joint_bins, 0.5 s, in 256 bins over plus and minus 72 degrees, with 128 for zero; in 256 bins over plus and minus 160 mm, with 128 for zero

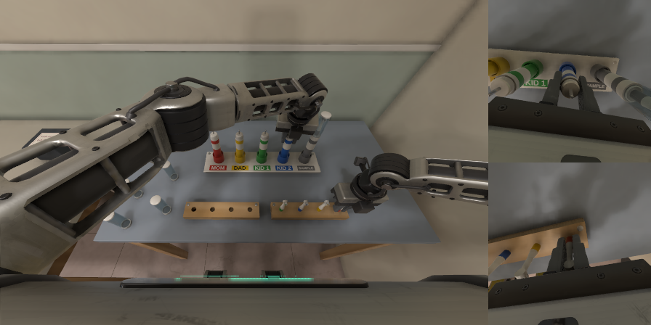R joints 73 74 -111 124 -117 63 -122, 293 -298 43, 0 0 -100, -1 -100 0, 12. L joints 78 -20 -94 43 -109 75 -122, 505 -154 125, 22 -4 -97, -15 -99 0, 27. Torso joints 453. Base. Head 0 54. Camera 112 0 536, 58 0 -81, 0 -100 0

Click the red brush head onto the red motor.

128 128 128 128 128 129 128 16 129 129 129 130 129 129 128 116 128 128 128 128 128 128
